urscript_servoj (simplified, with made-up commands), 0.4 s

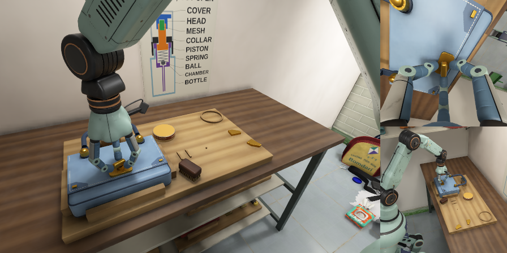R joints -33 24 101 -7 47 -135, 395 263 119, -1 0 -100, -99 13 1, 26, tips 0 -20 146, 18 10 147, -19 11 147. Torso joints 201. Base. Camera 12 278 462, 73 -40 -56, -45 -89 4
servoj([-0.5700, 0.4112, 1.7684, -0.1306, 0.8227, -2.3596])
rq_move(208)
set_thumb([0.000, -0.020, 0.146])
set_index([0.018, 0.010, 0.147])
set_middle([-0.019, 0.011, 0.147])
set_torso([0.201])
set_base([0.000, 0.000, 0.0000])

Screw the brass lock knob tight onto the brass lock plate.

rq_move(224)
set_thumb([0.000, -0.012, 0.146])
set_index([0.012, 0.006, 0.147])
set_middle([-0.021, 0.011, 0.147])
set_base([0.000, 0.000, -0.0001])
